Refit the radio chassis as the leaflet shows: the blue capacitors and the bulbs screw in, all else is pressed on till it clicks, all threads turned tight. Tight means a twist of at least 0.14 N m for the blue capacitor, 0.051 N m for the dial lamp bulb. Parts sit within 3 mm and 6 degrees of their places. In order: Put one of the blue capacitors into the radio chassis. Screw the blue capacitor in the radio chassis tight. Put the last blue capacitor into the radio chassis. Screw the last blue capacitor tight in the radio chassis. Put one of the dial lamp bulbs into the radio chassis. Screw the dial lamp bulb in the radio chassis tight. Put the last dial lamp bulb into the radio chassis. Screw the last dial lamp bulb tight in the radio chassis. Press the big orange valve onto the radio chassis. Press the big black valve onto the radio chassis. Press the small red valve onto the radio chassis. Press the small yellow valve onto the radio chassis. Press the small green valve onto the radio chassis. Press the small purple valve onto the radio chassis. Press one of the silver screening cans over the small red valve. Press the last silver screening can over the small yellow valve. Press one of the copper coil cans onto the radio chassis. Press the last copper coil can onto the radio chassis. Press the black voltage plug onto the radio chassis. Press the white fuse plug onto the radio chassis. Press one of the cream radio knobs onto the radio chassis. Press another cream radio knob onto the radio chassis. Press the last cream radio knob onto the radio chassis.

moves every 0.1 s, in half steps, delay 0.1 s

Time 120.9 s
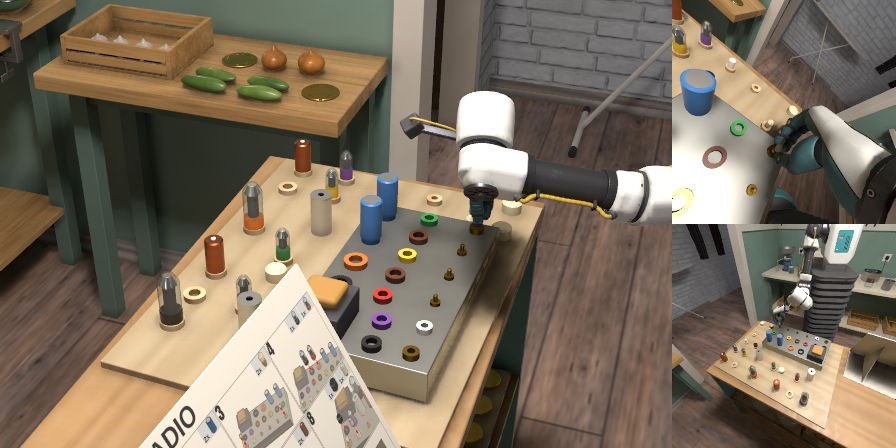C532 R553691573500600499526501597010t513533625i524559625m505555624r490543556l478542551e625661537

R498498499502408501500i500503500m501510500r500497504l500499503
R501496498502392501500t501499500m501506501r500498506l501498506
R504496497502390501500m501501501l501499503
R504496497500388500500l500500503
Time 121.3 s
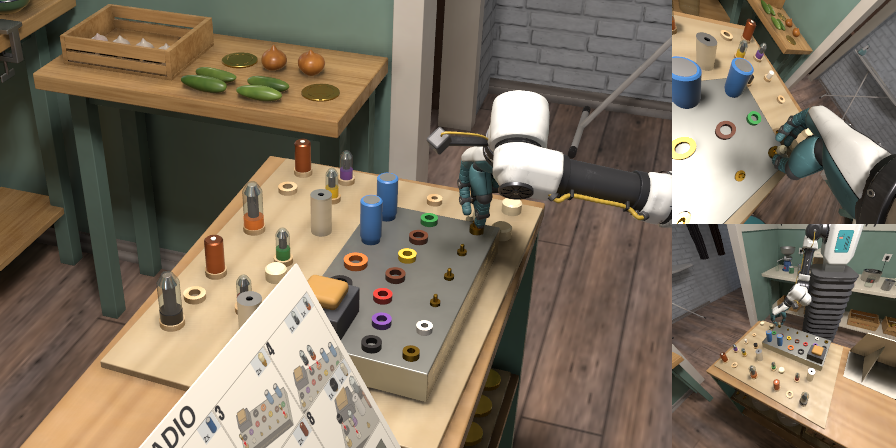C532 R553691574500600499476501597021t515529624i524564625m506565624r490540560l478540555e636663540

R502498496500388500500r500500502l500500502
R499496497500388500500r500500502l501499502
R499496497499390502500r500500502l501499502
R499496497499388502500r500500502
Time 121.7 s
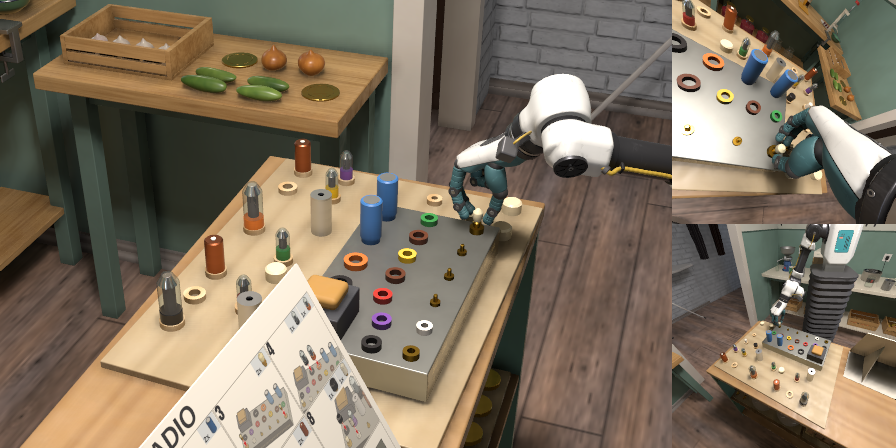C532 R553691574501600501416501555019t515529625i524564625m507564625r490540564l478539558e652660558

R502496496497390501500
R502496496498396499500r500500501
R499496497498404499500
R498498499498406499500
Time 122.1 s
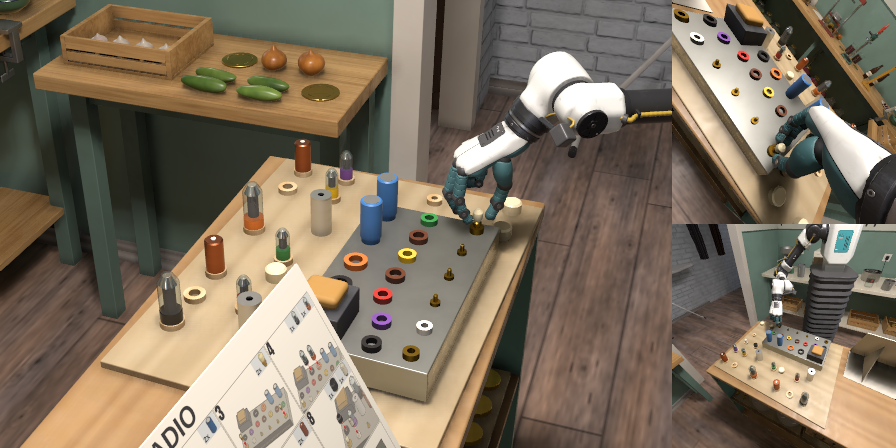C532 R553691573501600501403501477019t515529625i524564625m507564625r490540566l479539559e655640588

R498498499497408501500
R498496499497408501500
R498496499498404499500
R499494497498400499500
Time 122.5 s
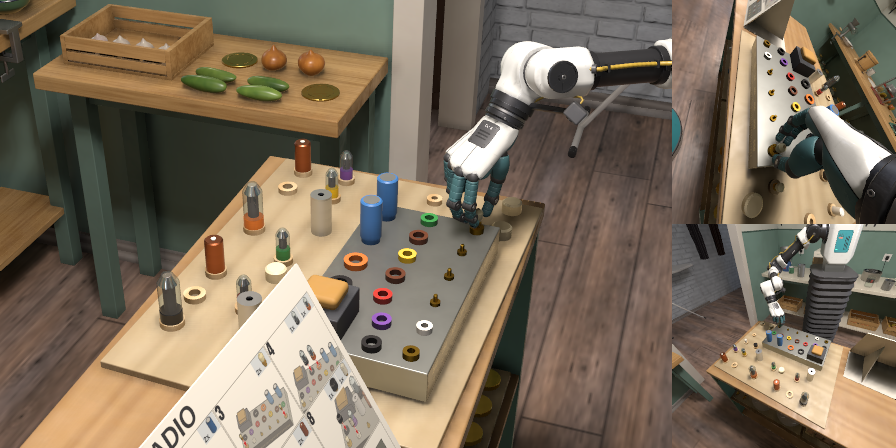C532 R553691574500600501434501425019t515529625i524564625m507564625r490540566l479539559e645636591

R499496497498394499500
R500496496498394499500t500506500i500496500m500495500
R500496496498414499500
R500494496498440499500t500506500i500495500m500495500
